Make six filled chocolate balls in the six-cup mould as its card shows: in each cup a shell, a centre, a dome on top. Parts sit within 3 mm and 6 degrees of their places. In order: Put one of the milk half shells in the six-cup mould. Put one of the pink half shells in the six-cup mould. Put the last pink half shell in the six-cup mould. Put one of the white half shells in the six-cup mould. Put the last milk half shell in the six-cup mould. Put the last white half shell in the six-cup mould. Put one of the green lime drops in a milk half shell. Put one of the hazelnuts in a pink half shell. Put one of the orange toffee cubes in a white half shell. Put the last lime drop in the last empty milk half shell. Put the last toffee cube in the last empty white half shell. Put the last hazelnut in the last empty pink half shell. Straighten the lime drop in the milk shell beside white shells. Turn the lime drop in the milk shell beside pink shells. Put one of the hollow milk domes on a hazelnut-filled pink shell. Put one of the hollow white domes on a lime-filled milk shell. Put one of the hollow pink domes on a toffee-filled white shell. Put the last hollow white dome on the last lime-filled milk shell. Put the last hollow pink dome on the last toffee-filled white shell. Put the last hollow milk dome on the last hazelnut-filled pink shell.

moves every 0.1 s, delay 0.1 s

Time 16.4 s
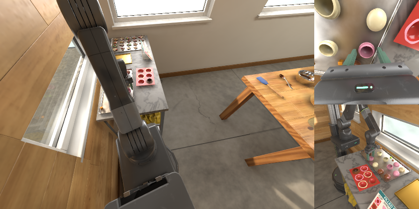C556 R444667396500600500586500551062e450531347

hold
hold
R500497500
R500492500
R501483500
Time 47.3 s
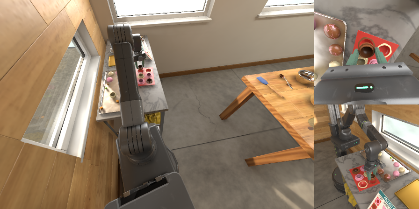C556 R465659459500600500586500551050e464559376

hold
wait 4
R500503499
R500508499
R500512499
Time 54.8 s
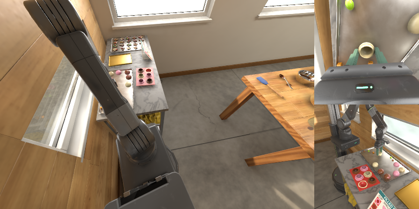C556 R417667385500600500586500551050e436531338

R502480502
R506470505
R514470514
R524478527
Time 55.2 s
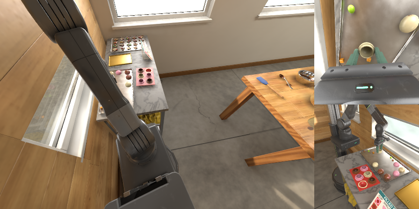C556 R419658387500600500586500552050e440527335

R532487536
R535495538
R535498539
R535499539
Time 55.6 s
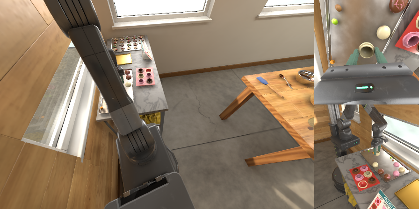C556 R432653403500600499586501551050e448527340

R535499539
R534500539501500500500
R534500538
R535499538
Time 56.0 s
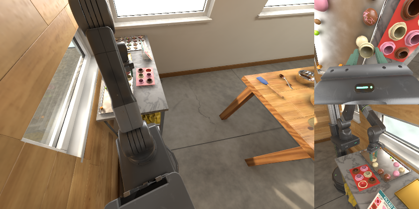C556 R448653421500600500586501551050e455532351

R535499539
R534499539
R533499538
R534499538
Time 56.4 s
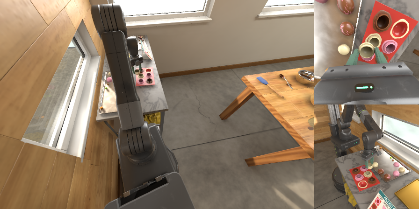C556 R463653438500600499586501551050e463540361

R534500538
R532502536
R527505531
R522508525
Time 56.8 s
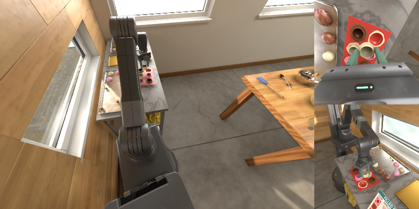C556 R477654455500600500586501551050e470551371

R514509516
R506510506
R501507501
R500503499
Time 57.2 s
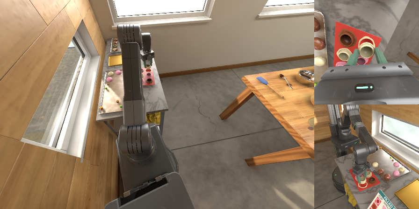C556 R482659461500600500586500551050e473559377

hold
hold
R499498499
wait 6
R499499498
hold
hold
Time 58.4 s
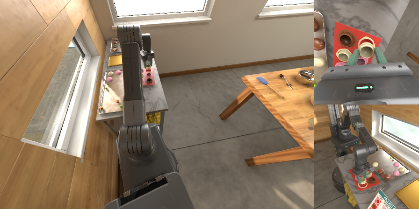C556 R482659461500600500586500551050e473560377

R499499499
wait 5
R500503498
R500508498
R500511498
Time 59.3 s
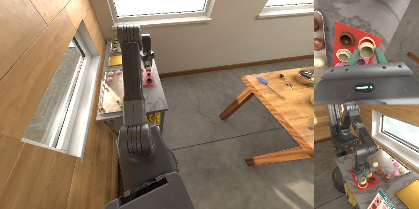C556 R482660460500600500586500551050e473560378

R500513499
R500512499
R500510499
R499507499
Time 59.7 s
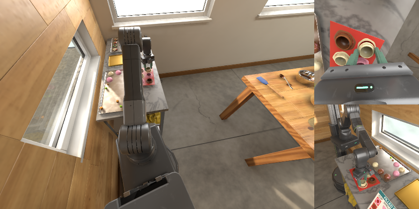C556 R482666460500600500586500551050e473563379

R499504499
R500501499
R500500499
hold
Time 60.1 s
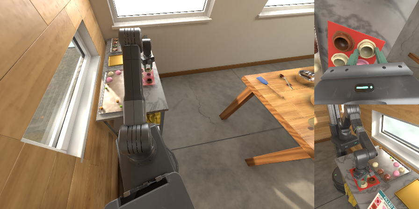C556 R482668460500600500586500551050e473564380

hold
R500499499500500500513
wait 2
R499498498
hold
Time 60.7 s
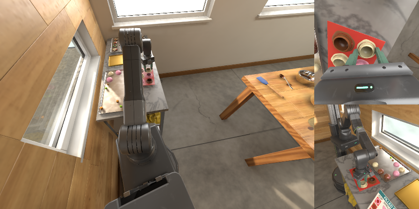C556 R482668461500600500586500551062e473564380

hold
R500498499
R500493499
R499485498
R495477489
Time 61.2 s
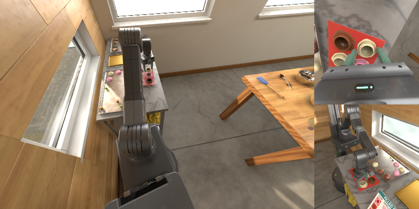C556 R482667460500600500586500551063e473563379

R490474478
R483481464
R478490454
R476496450
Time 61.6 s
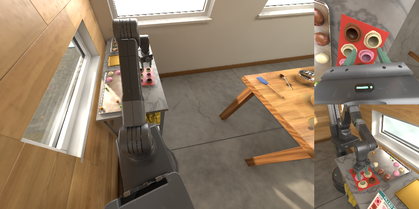C556 R478658451500600500586500551063e471551372

R476498449
R477499449
R477499449
R477500449
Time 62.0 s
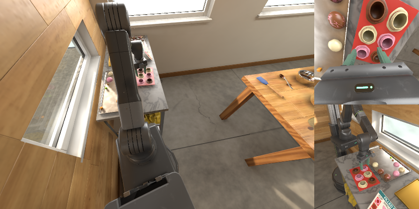C556 R468657430500600500586500551063e466537359

R476499449
R476499449
R477499450
R477499450
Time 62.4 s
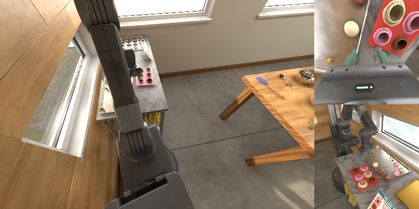C556 R457657407500600500586500551063e460528347

R477499450
R477500449
R477500449
R477500451
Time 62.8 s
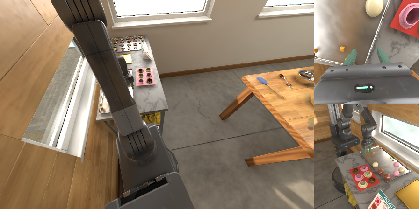C556 R447657385500600500586500551063e455521335

R479501454
R483505461
R487508470
R492510482
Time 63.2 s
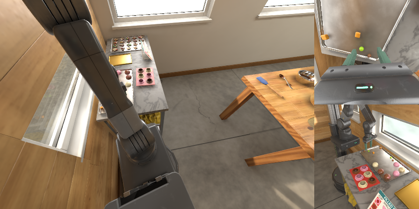C556 R438658366500600500586500551063e450518324

R497510493
R500507498
hold
hold
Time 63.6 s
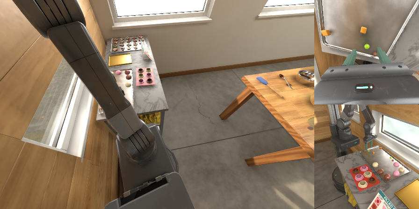C556 R436662361500600500586500551063e446519324

R500499500
hold
hold
R501500500
hold
R501500500
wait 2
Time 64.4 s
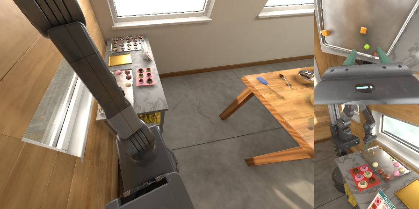C556 R436662361500600500586500552063e446519325

R501505501500500500468
R501511501
R500515501
R500515500
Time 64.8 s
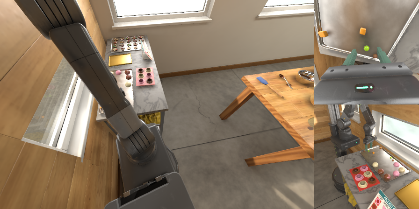C556 R436666362500600500586500551057e445521327

R500511500
R501506499
R501503499
hold
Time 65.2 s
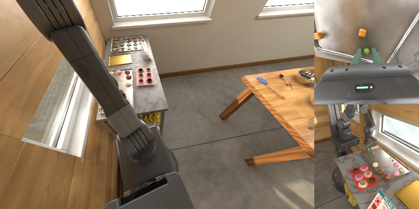C556 R436670362500600500586500552031e441524331

hold
hold
R501499500500500500485
hold
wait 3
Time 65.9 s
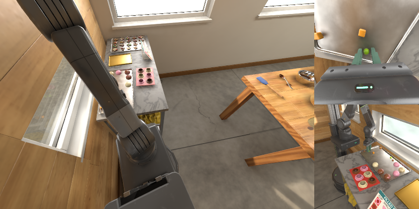C556 R436670362500600500586500552018e441524331

R500500499
R500496499
R500489499500500500497
R503480502
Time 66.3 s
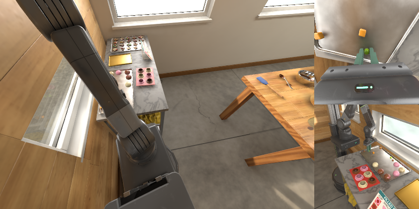C556 R436669362500600500586500552018e442524331

R506470506
R514469516
R525478530
R532489539
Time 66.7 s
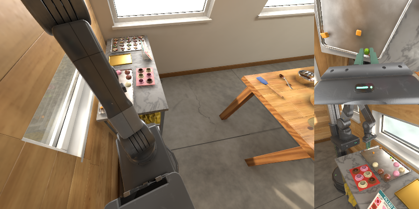C556 R440657368500600500586500552018e450518325

R534495542
R534499542
R534500542
R534500543
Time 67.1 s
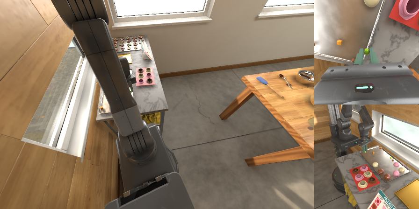C556 R455655386500600499586501551018e459519333

R534500542
R534500542
R534499542
R534500541
